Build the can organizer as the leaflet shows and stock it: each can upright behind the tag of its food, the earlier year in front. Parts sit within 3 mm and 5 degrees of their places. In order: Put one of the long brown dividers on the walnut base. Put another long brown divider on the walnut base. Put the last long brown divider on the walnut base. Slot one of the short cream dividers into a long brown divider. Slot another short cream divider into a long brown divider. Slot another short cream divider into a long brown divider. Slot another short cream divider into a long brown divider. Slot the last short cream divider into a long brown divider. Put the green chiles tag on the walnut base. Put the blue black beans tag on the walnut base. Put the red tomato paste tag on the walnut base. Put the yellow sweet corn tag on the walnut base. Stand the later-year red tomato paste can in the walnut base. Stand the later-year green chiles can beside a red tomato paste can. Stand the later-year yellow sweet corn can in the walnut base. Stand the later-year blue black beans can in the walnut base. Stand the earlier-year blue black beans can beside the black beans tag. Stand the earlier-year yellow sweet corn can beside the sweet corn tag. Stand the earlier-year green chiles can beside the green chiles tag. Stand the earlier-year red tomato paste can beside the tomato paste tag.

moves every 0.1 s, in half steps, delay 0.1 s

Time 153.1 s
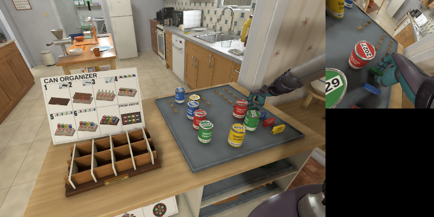C534 R610624415500600500470500595012t515533624i524560625m506560625r490540566l478539559e617513325

Rt500504500i500495500m500495500
Rt499500500i500495500m500499500
Rt500504499i499499499m500498499r500500499
Rt501509497i499497498m500497498r500500497l501500498
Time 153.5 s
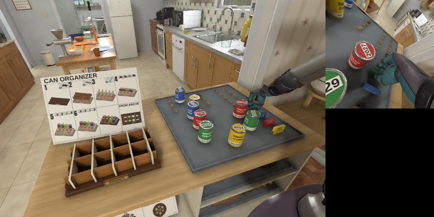C534 R610624415500600500470500595009t515534625i524557626m506557626r490540566l478539559e617513325

R499498496t501510497
R499488498t501510497i499496499m500496498r500500497l501501497
R499474498t500509498i499495499m500495498r500500497
R499456498r500500497l501500498
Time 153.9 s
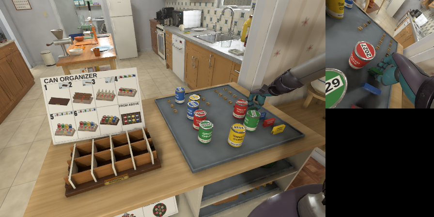C534 R610623415500600500470500595007t515536624i524557626m507557625r490540562l479540556e617512324

R499442498r500500497l500500498
R499438498
R499442498t501509497r500500497l500500498
R501458497
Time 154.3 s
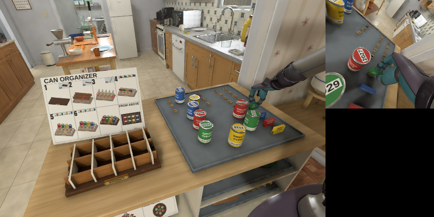C534 R610615415500600500470500595007t515535625i524557626m507557625r490540560l479540554e613508321

Rr500501498l500501498
hold
hold
Rr499501499l500501499
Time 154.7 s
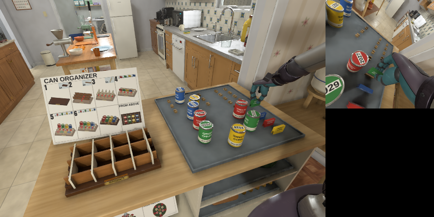C534 R610612415500600500470500595007t515535624i524557626m507557625r490541557l478541552e611507319

hold
R499494498
R499472498r500501499
R494444496
R476414485
R449400473
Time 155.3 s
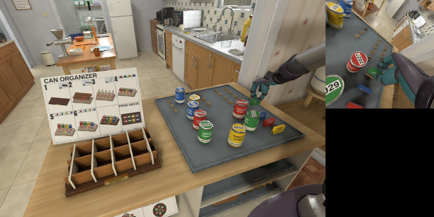C534 R609608415500600500470500595007t515535624i524557626m507557625r490542556l478542551e609505316

R411412454
R377438436
R354466425
R342484418
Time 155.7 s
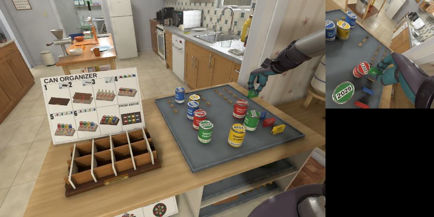C534 R596595408500600500470500595007t515535624i524557626m507557625r490542556l478542551e598499305

R339492417
R337496418
R339498417499498503500
R339498417
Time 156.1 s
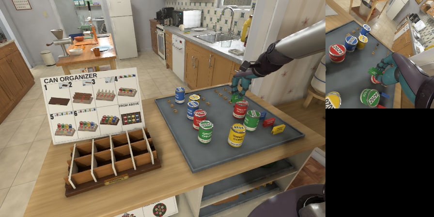C534 R571594396500600500470500595007t515535624i524557626m507557625r490542556l478542551e590497294

R338498415
R337498418
R337498418499500503500
R337500418
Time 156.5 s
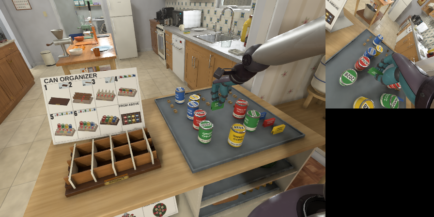C534 R547594383500600499469501595007t515535624i524557626m507557625r490542556l478542551e588496289

R337500418499500503500
R337498418
R337498418
R337498418
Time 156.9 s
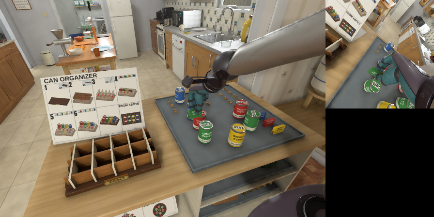C534 R522594371499600498469501595007t515535624i524557626m507557625r490542556l478542551e585497291

R339498417499500503500
R339498417
R339498417
R339498417
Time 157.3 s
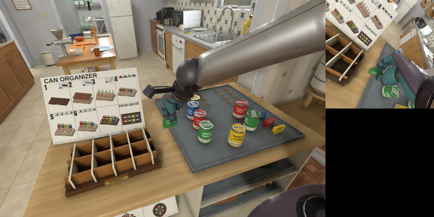C534 R497594359499600498469501595007t515535624i524557626m507557625r490542556l478542551e575499299

R339498417501498502500
R339500417
R341500416
R344504418e384556524
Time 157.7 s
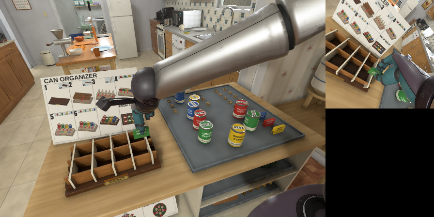C534 R472594347498600498468501595007t515535624i524557626m507557625r490542556l478542551e560504304

R359518425499500503500
R377536436
R410556452
R440568467
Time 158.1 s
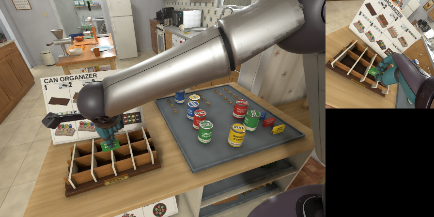C534 R450597336498600498468502595007t515535624i524557626m507557625r490542556l478542551e543513306

R470568480t502508497m499495498r500501499
R489558491
R498538494
R501520497
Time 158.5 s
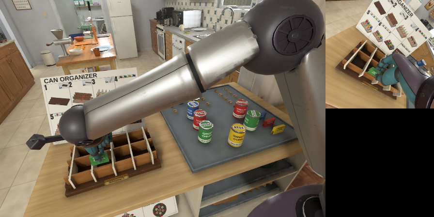C534 R444607333498600498468501595007t516535624i524557626m506557625r490543556l478542551e537517306

hold
hold
hold
hold
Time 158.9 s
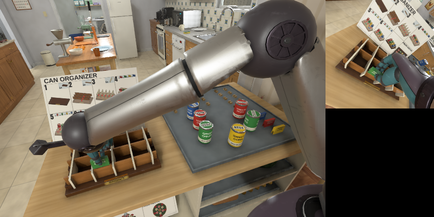C534 R444609332497600498468501595007t516535624i524557626m506556625r490543556l478542551e537518306

hold
hold
R504498501
R506496500
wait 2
Rt500509498m500497499
hold
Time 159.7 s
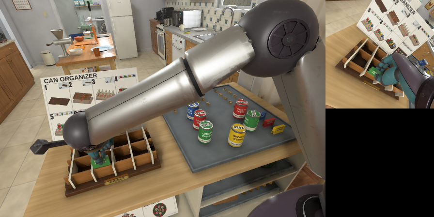C534 R444609333497600498468501595007t516535624i524557626m506557625r490543556l478542551e537517306

hold
R502500499502498499500
R502502499504494501500
R503504497505492503500
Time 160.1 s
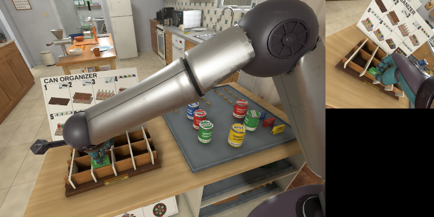C534 R444609333498600498467501595007t516535624i524557626m506557626r490543556l478542551e537518306

R503504497505492503500
R503504497
R504506499503496501500
R504508499
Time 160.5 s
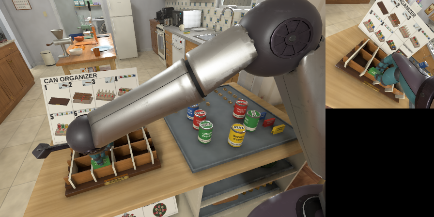C534 R444610333497600500464498593007t516535624i524557626m506557626r490543556l478542551e537517306

R504510499
R501514497
R502518499
R504524499
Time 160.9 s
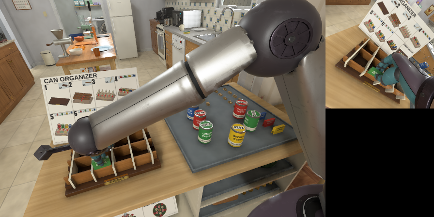C534 R444612333496600501464498593007t516535624i524557626m506557626r490543556l478542551e537518306

R502520499
R504512499
hold
hold
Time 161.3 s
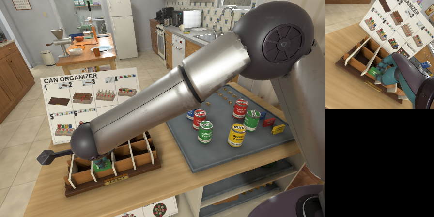C534 R444614333496600501464498593007t516535624i524557626m506557626r490543556l478542551e536518306

hold
Rt500504499i500497499m500498499
Rt500499500i500499500m500500501
Rt500498500i500502500m500502500
Rt500496500i500505500m500505500
Rt500493500i500510500m500509500r500499502l500499501
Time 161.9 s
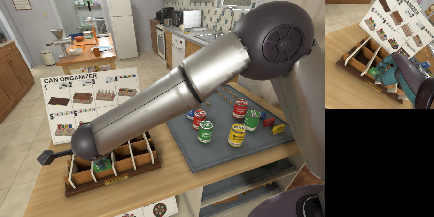C534 R444615333496600501464498593010t516533625i524558626m506558626r490543556l478542551e536518306

Ri500507500m500507500r500498506l500500503
Rt500497500r500499504l500499503
Rr500499503l501497504
Rr500499505l501498505
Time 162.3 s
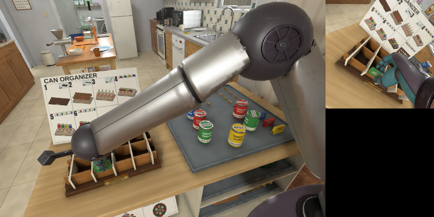C534 R444615333496600501464498593024t516527625i524566626m506566626r490541560l478541554e536518306

Rt499500500
R509488501i500499500r500500504
R518472504l500500502
R536450513t500499500i500501500m500501500
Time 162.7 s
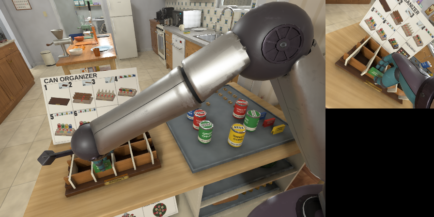C534 R445614333496600501463498593023t515527625i524566626m506566626r490540565l479539559e537518306

R558430523
R590424535501500497500
R619428546503502495500e604438497
R644444557502502493500
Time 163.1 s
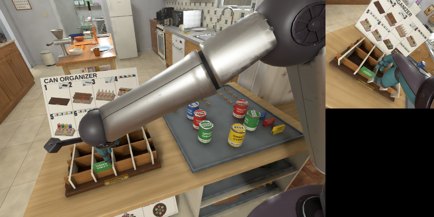C534 R453605337497600501463498593025t515527625i524567626m506567626r490540566l478539560e548510305

R660464562503502491500
R668480566502502489500
R670490567504502486500
R670496567504502486500
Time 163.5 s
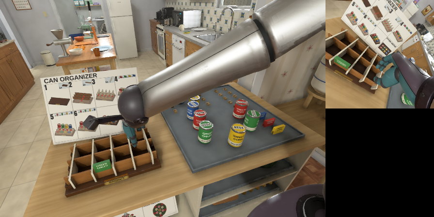C534 R477599346501600502464498593025t515527625i524567626m506567626r490540566l478539560e565502302

R671498569504504486500
R670500567504504488500
R672498566504504488500
R672498566502502489500
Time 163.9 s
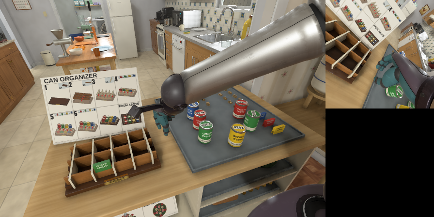C534 R503599357508600505466498594025t515527625i524567626m506567626r490540566l478539560e578498295

R672498566502502489500
R670500567504502486500
R670500567504502486500
R671500569504504486500
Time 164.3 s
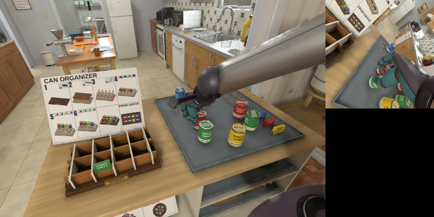C534 R529599368514599506467499594025t515527625i524567626m506567626r490540566l478539560e586496288

R673498568504504488500
R673498568504504488500
R672498566504502488500
R671498569504502488500
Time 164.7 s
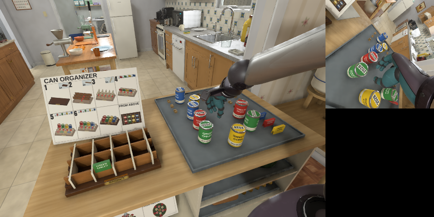C534 R555599379521598507468500595025t515527625i524567626m506567626r490540566l478539560e588496285

R671498569504502488500
R671500569504502486500
R670500567504502486500
R663502565504502488500
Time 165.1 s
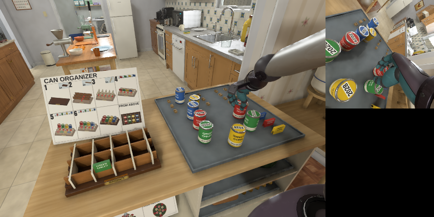C534 R580599389527596508469500595025t515527625i524567626m506567626r490540566l478539560e588496290

R653506560505502490500
R636514553
R616522543504500494500
R589530533
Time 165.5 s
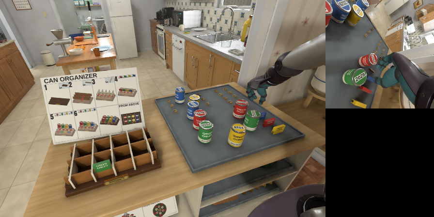C534 R603600399531595510470500596025t515527625i524567626m506567626r490540566l478539560e593498299

R560536522501500497500
R535532511
R516522505
hold
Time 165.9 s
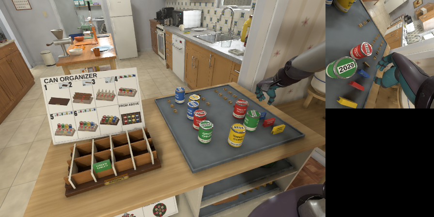C534 R613605403532594510470500595025t515527625i524567626m506567626r490540566l478539560e598499305

hold
hold
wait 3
R499500496
hold
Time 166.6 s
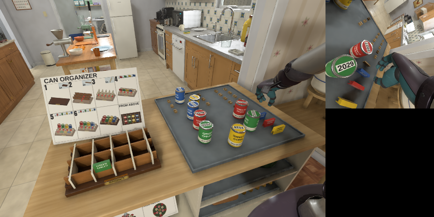C534 R613606403532594510470500596025t515527625i524567626m506567626r490540566l478539560e598500305

hold
hold
hold
R499516498
R500534500
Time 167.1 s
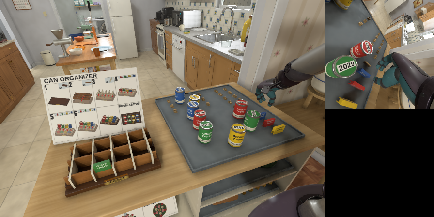C534 R613607403532594510470500596025t515527625i524567626m506567626r490540566l478539560e598500305

R500558500
R500570500
R499572498
R499568498
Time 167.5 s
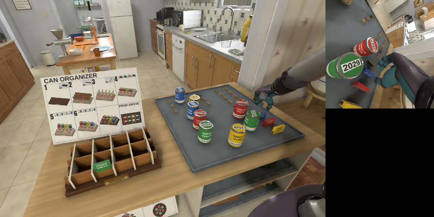C534 R613616403532594510470500596025t515527625i524567626m506567626r490540566l478539560e600502312

R499556498
R501542497
R501526497
hold
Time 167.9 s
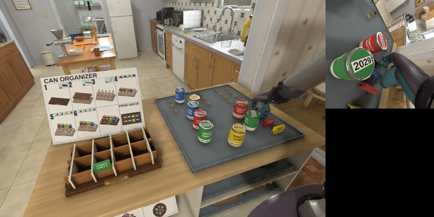C534 R613624403532594510470500596025t515527625i524567626m506567626r490540566l478539560e602505318

hold
Rt500506500i500493500m500494500
hold
Rt500506500i500493500m500494500
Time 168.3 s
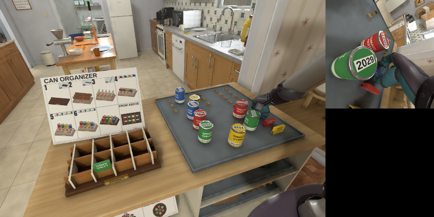C534 R613624403532594510470500596017t515531625i524562626m506563626r490540566l478539560e603505318

Rt500506499i500493499m500494499
Rt500505500i500493500m500494500
Rt500505500i500494500m500494500
Rt500501499i499498499m500499499
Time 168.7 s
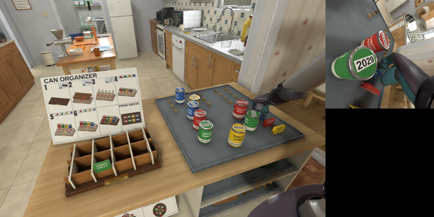C534 R613624403532594510470500596008t515534625i525557627m507557626r490540566l478539560e603505318

Rt501506498i498497498m500498498r500500499l500500499
R501498496t501510496i498495497m499497497r500500497l501500497
R501488497i499495498
R499474498i499494498m500496498r500500497l501501497
